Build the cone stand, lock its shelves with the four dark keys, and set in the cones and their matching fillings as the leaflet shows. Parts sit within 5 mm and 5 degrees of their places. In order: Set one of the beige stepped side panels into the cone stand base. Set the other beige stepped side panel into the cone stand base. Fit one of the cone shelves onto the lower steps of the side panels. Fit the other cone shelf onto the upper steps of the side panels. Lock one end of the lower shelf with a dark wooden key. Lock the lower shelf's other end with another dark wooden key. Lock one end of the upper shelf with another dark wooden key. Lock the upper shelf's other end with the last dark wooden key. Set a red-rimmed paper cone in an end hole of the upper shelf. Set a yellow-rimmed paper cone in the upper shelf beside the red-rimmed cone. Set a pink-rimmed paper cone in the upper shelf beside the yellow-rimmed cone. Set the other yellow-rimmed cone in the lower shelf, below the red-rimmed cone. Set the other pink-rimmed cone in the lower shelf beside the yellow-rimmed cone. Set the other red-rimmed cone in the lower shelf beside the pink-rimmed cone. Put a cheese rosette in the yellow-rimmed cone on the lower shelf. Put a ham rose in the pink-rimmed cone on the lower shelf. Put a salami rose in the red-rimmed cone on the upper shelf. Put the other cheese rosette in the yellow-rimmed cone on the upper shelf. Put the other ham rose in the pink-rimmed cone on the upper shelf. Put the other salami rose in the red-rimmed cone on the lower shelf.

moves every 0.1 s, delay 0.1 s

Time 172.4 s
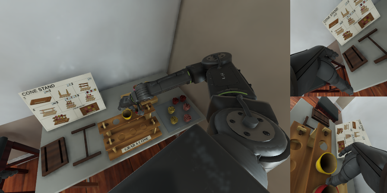C551 R474632343500599515401498512045t513500605i513579605m505536562r492535555l482534549e568564341 L382628254500600500557500418081t513510603i518411604m503411605r489410602l476412586e410589161 E466552

R507503560504519498500e496498502
R507512563504520498500l500499501e491503503
R508517563504521498500e486505504
R508520562505521498500
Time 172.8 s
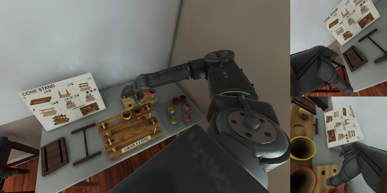C551 R476634361505598518405499531045t512500605i513579605m505536562r492534555l482533549e566564342 L382628254500600500557500418081t513510603i518411604m503411605r489410602l476412586e410589161 E466552

R508523562505521498500
R508525561505521497500
R507525561504521497500
R507526560504521497500
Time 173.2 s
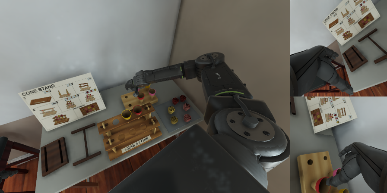C551 R479642383513597520416500554045t512500605i513579605m505536562r492534555l482533550e558568343 L382628254500600500557500418081t513510603i518411604m503411605r489410602l476412586e410589160 E466552

R506526556504520497500
R506526550504518497500
R505524541503515497500
R504521530503511498500
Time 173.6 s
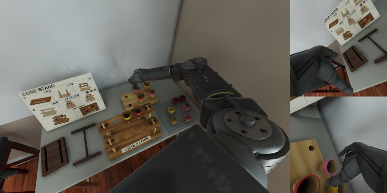C551 R481651402521596519430501572045t512500605i513579605m505536562r492534555l482533550e545574343 L382628254500600500557500418081t513510603i518411604m503411605r489410602l476412586e410589160 E466552

R502513517
R501506506e487503500
R501501501501501500500
hold
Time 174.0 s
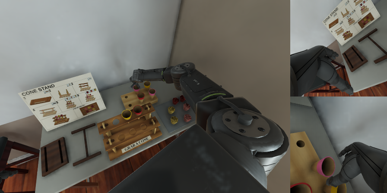C551 R482655408524595519436500577045t512500605i513579605m505536562r492534555l482533550e540576343 L382628254500600500557500418081t513510603i518411604m503411605r489410602l476412586e410589160 E466552

R501500499
hold
hold
R501511499
R501521498500499500500t500502500i500498500
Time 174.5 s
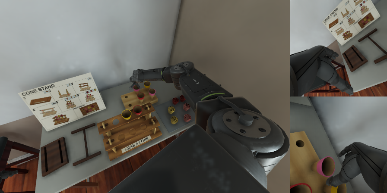C551 R482655408524595519436500577045t512500605i513579605m505536562r492534555l482533550e539577343 L382628254500600500557500418081t513510603i518411604m503411605r489410602l476412586e410589160 E466552

R501525498t500504500i500496500
R501520499499500501500t500504500i500496500
R501512499500500501500t500504500i500496500
R501506499500500500500t500504500i500496500
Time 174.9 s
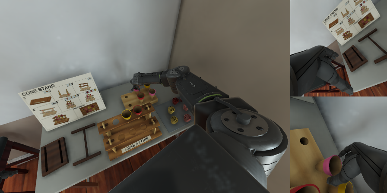C551 R482664408523595519436501577039t512504604i513574605m505536562r492534555l482533550e536581341 L382628254500600500557500418081t513510603i518411604m503411605r489410602l476412586e410589160 E466552

Rt500504500i500496500
Rt500503500i500495500
Rt501503500i500495500
Rt501503500i500495500
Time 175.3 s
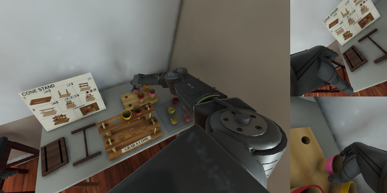C551 R482664408524595519436501576032t513508604i513569605m505536562r492534555l482533550e535582340 L382628254500600500557500418081t513510603i518411604m503411605r489410602l476412586e410589160 E466552

Rt500504500i500501500
R501498499t500502500i500498500
R501493499t500504500i500495500m500500498r500500498l501500499
R501485499t500503500m500500497l501500498
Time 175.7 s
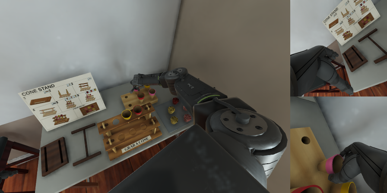C551 R482664408524595519435501576031t513509605i513569606m505536562r492534555l482533550e535581341 L382628254500600500557500418081t513510603i518411604m503411605r489410602l476412586e410589160 E466552

R501470499t500504500i500494500r500500498
R501459499m500500497r500500498l500500498
R501464499t500505500
Rr499501498l500501499
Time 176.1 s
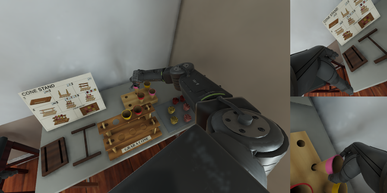C551 R482652408524595519436500576031t513509605i512568606m505537558r492534552l482533547e541575343 L382628254500600500557500418081t513510603i518411604m503411605r489410602l476412586e410589160 E466552

hold
hold
R501499500
R500497498
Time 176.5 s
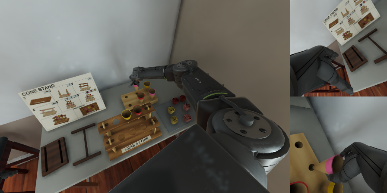C551 R482651408524595519436501576031t513509605i512568606m505537558r491534551l482534547e542575343 L382628254500600500557500418081t513510603i518411604m503411605r489410602l476412586e410589160 E466552

R498490488500497500500
R494480475500493500500e517486503
R491470463500489500500e524480504
R489464455500487500500e526478503
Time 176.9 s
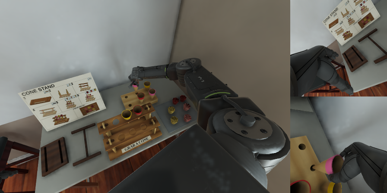C552 R480646401522595521431501572031t513509605i512568606m505537558r491534551l482534547e547571344 L382628254500600500557500418081t513510603i518411604m503411605r489410602l476412586e410589160 E466552

R487460450500486500500e524479502
R486459448500485500500e521480501
R485459447499484500500e516480501
R485461446499484500500
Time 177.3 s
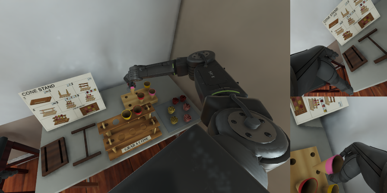C551 R475632385518595525419500559031t513509605i512568606m505537558r491534551l482534547e555564345 L382628254500600500557500418081t513510603i518411604m503411605r489410602l476412586e410589160 E466552

R485464443499484500500
R484468441500485500500
R483473439500485500500
R482477438500485500500
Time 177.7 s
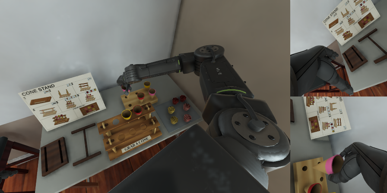C551 R468620363513595529409500541031t513509605i512568606m505537558r491534551l482534547e557560345 L382628254500600500557500418081t513510603i518411604m503411605r489410602l476412586e410589160 E466552

R483483441499484500500
R485487445499484500500e488494503
R487493451499484500500
R488496455500484500500
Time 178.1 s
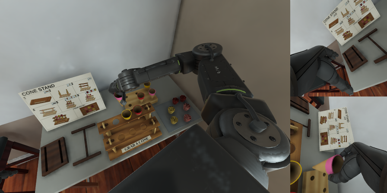C551 R463616346508595530403500526031t513509605i512568606m505537558r491534551l482534547e554558346 L382628254500600500557500418081t513510603i518411604m503411605r489410602l476412586e410589161 E466552

R487499451500485500500
R486504447500485500500
R488518455500489500500
R492533470499493500500
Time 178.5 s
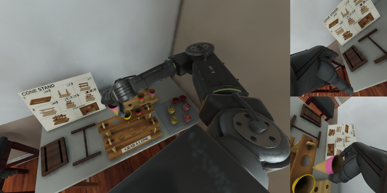C551 R458617330503595532400500509031t513509605i512568606m505537558r491534551l482534547e547560346 L382628254500600500557500418081t513510603i518411604m503411605r489410602l476412586e410589161 E466552

R497542485e487524496
R500540495
R502527499
hold
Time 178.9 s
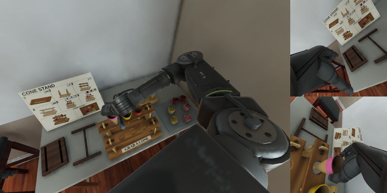C551 R457631326502595531400500507031t513509605i512568606m505537558r491534551l482534547e544568345 L382628254500600500557500418081t513510603i518411604m503411605r489410602l476412586e410589160 E466552

hold
Rt499505499i501495499
R501499500501500500500
hold
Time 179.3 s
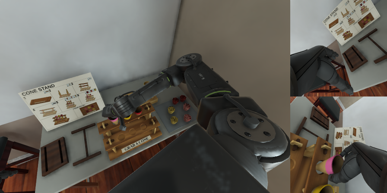C551 R457632326502595531400500506031t512509604i513567605m505537558r491534551l482534547e544569345 L382628254500600500557500418081t513510603i518411604m503411605r489410602l476412586e410589161 E466552

hold
R501509500
R501518500
R501522499
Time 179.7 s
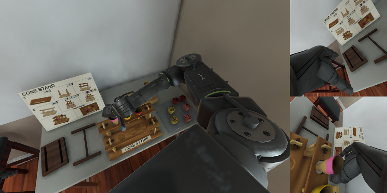C551 R457635327502595532400500506031t511509604i513567605m505537558r491534551l482534547e544570345 L382628254500600500557500418081t513510603i518411604m503411605r489410602l476412586e410589161 E466552

R502519499
R501512500
R501507500t501503500i500497500
Rt500501500i500499500
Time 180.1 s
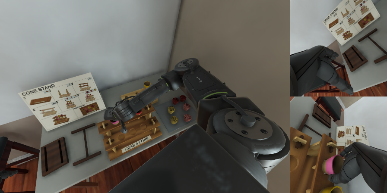C551 R457640327502595532400500506031t512509604i513568605m505537558r491534551l482534547e544574344 L382628254500600500557500418081t513510603i518411604m503411605r489410602l476412586e410589161 E466552

R502501499499500500500t500499500i500501500
Rt500499500i500501500
Rt500498500i500502500
R501499500t500497500i500503500
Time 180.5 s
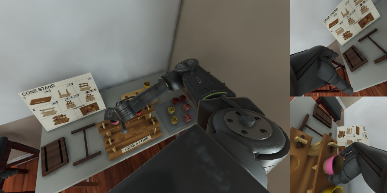C551 R457640326502595531400500506034t512507604i513570605m505537558r491534551l482534547e544574344 L382628254500600500557500418081t513510603i518411604m503411605r489410602l476412586e410589161 E466552

Rt500495500i500506500m500500501r500500501
Rt500493500i500508500m500500503r500500502l500500501
Rt501495500r500499502l500499502
R502497501i500504500m500500503r500499502l500499502
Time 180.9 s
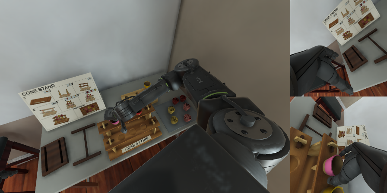C551 R457640327502595531400500506044t512500604i513578605m505536560r491534553l482533548e544574344 L382628254500600500557500418081t513510603i518411604m503411605r489410602l476412586e410589161 E466552

R504486505r500500502l500499502
R507476512501501500500r500500502
R515475526503502500500m500500501e519477504
R522482539504504500500
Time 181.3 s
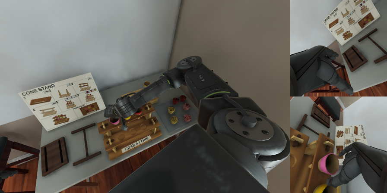C551 R460633332503595532400500508045t513500604i513579605m505536562r491534555l482532550e547569345 L382628254500600500557500418081t513510603i518411604m503411605r489410602l476412586e410589161 E466552

R528491550505504500500
R530498555505505500500
R530504557505505499500
R530507556505505499500
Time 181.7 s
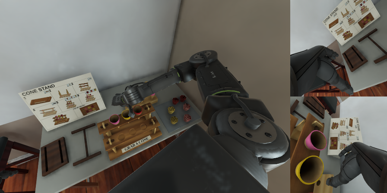C551 R469633351505593537401500513045t513500604i513579605m505536562r491534555l482532550e558565344 L382628254500600500557500418081t513510603i518411604m503411605r489410602l476412586e410589160 E466552

R530510555506505499500e519493496
R530511555506505499500e517495496
R530512555506506499500
R530513555506506499500
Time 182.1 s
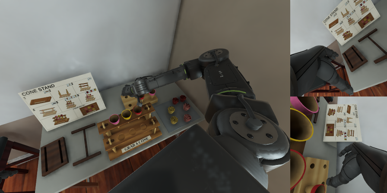C551 R480636371509590543402500520045t513500604i513579605m505536562r491534555l482532550e565563342 L382628254500600500557500418081t513510603i518411604m503411605r489410602l476412586e410589161 E466552

R529514555506505499500
R529514555506505499500
R529515555506505499500
R529516554506505499500
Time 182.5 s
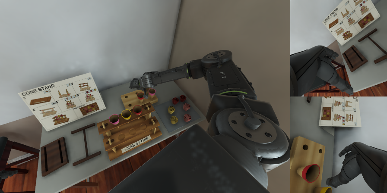C551 R488641388512587547403500525045t513500604i513579605m505536562r491534555l482532550e567564341 L382628254500600500557500418081t513510603i518411604m503411605r489410602l476412586e410589160 E466552

R529518553506505498500
R528519552505505498500e485508503
R526520549505505498500e480511504
R523521544505505499500e478514503
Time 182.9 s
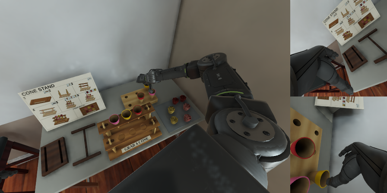C551 R499649409517584552405500531045t513500604i513579605m505536562r491534555l482532550e562567342 L382628254500600500557500418081t513510603i518411604m503411605r489410602l476412586e410589160 E466552

R518523535504504499500e477518501
R513522525503503499500e479520499
R507515514
R503507505
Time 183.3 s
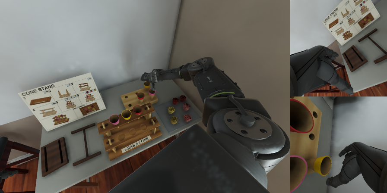C552 R503655417520582554406500534045t513500604i513579605m505536562r491534555l482532550e556573342 L382628254500600500557500418081t513510603i518411604m503411605r489410602l476412586e410589160 E466552

hold
R500500498
hold
hold
hold
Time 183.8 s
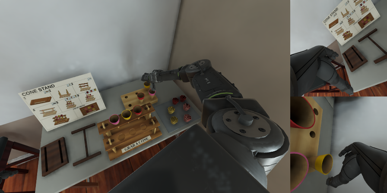C551 R503656418520582554406500534045t513500604i513579605m505536562r491534555l482532550e555574342 L382628254500600500557500418081t513510603i518411604m503411605r489410602l476412586e410589160 E466552

hold
R499499499
hold
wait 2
R501510498
